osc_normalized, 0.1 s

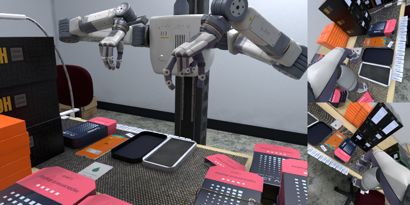R 420 -109 914, 1 0 -100, 100 0 1, 21, tips 16 29 124, 23 65 125, 6 65 125, -10 40 66, -21 39 59. L 565 252 899, 0 0 -100, -67 74 0, 66, tips 15 -6 125, 24 -87 125, 6 -87 125, -10 -40 67, -21 -39 60. Base. Camera 1192 521 1026, -83 -49 -26, -51 86 -1

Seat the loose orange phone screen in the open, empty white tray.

[-0.007, -0.002, 0.000, 0.000, 0.000, 0.000, 0.72, 0.000, 0.000, 0.000, 0.000, 0.000, 0.000, 0.000, -0.006, 0.002, 0.000, 0.000, 0.000, 0.000, 0.000, 0.000, 0.023, -0.043, -0.037, -0.003, 0.003, -0.065, -0.38, 0.000, 0.000, 0.000, 0.000, 0.000, 0.000, 0.000, 0.000, 0.000, 0.000, 0.000, 0.000, 0.000, 0.000, 0.000, 0.000, 0.000, 0.000]
